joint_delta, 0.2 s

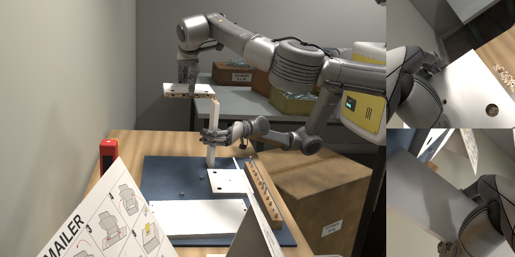R joints 0 18 -11 114 -129 20 59, 606 -143 127, 99 -16 4, 16 99 1, 22, tips 15 27 131, 25 71 132, 7 61 133, -10 69 128. L joints 93 28 -64 77 109 -66 -22, 663 -121 298, -3 -1 -100, -2 100 -1, 104, tips 8 19 128, 25 -123 128, 7 -123 130, -11 -123 127. Torso joints 681. Base. Camera 805 1023 590, -13 -93 -35, -99 12 6

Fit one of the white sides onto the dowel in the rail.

R500502497499499497498486t493539485i498486498m499496499r500496499 L498513496538491512530500t497484504i500506502m500505501r500506502 B500500500
